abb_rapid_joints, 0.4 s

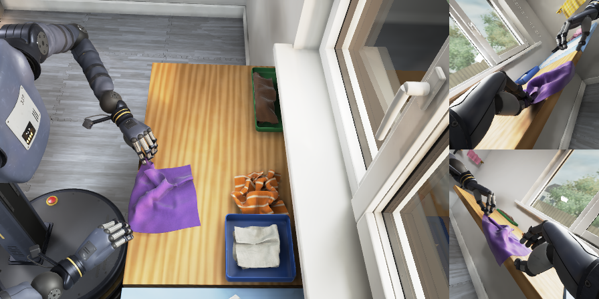R joints -52 71 5 131 23 17 21, 345 -198 803, 47 53 -71, 48 53 70, 34, tips 15 23 124, 21 71 125, 4 71 125, -12 72 122, -28 74 109. L joints 6 57 -51 131 -24 -11 63, 386 62 787, 43 -53 -73, -47 56 -68, 0, tips 14 -45 124, 23 -51 126, 4 -48 125, -12 -45 120, -28 -49 109. Torso joints 590. Base. Camera 577 -668 1846, 4 59 -80, 100 0 5
T_ROB_R: MoveAbsJ [-51.8,71.0,5.1,131.4,23.4,17.4,20.7], vmax, fine, tool0;
T_ROB_R: g_MoveTo 33.8;
T_ROB_R: Set_thumb [14.7,22.6,124.1];
T_ROB_R: Set_index [21.4,71.4,125.5];
T_ROB_R: Set_middle [3.9,71.4,125.3];
T_ROB_R: Set_ring [-12.3,71.5,121.7];
T_ROB_R: Set_little [-28.0,73.6,109.2];
T_ROB_L: MoveAbsJ [5.9,57.3,-50.6,130.9,-23.8,-11.1,63.2], vmax, fine, tool0;
T_ROB_L: g_MoveTo 0.0;
T_ROB_L: Set_thumb [13.6,-44.9,123.7];
T_ROB_L: Set_index [23.0,-50.5,125.8];
T_ROB_L: Set_middle [4.3,-48.4,124.9];
T_ROB_L: Set_ring [-12.1,-44.8,119.7];
T_ROB_L: Set_little [-27.7,-48.8,109.4];
Set_torso [590.4];
Set_base [0.0,0.0,0.0];

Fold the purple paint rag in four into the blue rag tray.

T_ROB_R: MoveAbsJ [-52.2,70.7,5.8,132.6,23.5,16.4,20.6], vmax, fine, tool0;
T_ROB_R: g_MoveTo 45.6;
T_ROB_R: Set_thumb [14.6,16.2,124.1];
T_ROB_R: Set_index [21.4,77.0,125.5];
T_ROB_R: Set_middle [3.9,77.1,125.3];
T_ROB_R: Set_ring [-12.4,78.2,121.7];
T_ROB_R: Set_little [-27.0,80.2,109.3];
T_ROB_L: MoveAbsJ [15.5,62.9,-55.1,128.2,-17.3,-6.5,64.5], vmax, fine, tool0;
T_ROB_L: Set_thumb [18.8,-74.7,107.3];
T_ROB_L: Set_index [19.0,-31.6,116.8];
T_ROB_L: Set_middle [4.8,-40.2,120.2];
T_ROB_L: Set_ring [-12.1,-44.9,119.7];
T_ROB_L: Set_little [-27.7,-48.7,109.4];
Set_base [0.1,0.0,0.0];
